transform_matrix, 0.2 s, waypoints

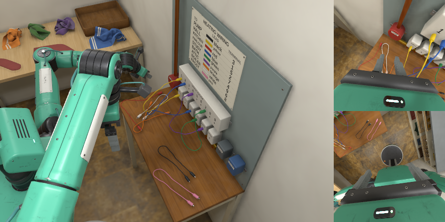R 348 6 1533, 0 0 -100, 0 -100 0, 110. L 489 712 1105, 49 38 -79, 61 -79 0, 30. Base. Camera 417 -467 2110, 10 66 -74, 99 -16 -1
right matrix: 1.000 0.000 -0.003 0.348 0.000 -1.000 -0.001 0.006 -0.003 0.001 -1.000 1.533; gripper: 0.110
left matrix: 0.626 0.609 0.487 0.489 0.479 -0.793 0.375 0.712 0.615 -0.001 -0.788 1.105; gripper: 0.030
base: 0.000 0.000 0.000

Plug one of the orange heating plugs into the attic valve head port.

right matrix: 1.000 0.000 -0.002 0.348 0.000 -1.000 0.000 0.006 -0.002 0.000 -1.000 1.533
left matrix: 0.570 0.692 0.443 0.462 0.546 -0.722 0.425 0.739 0.614 -0.001 -0.789 1.021
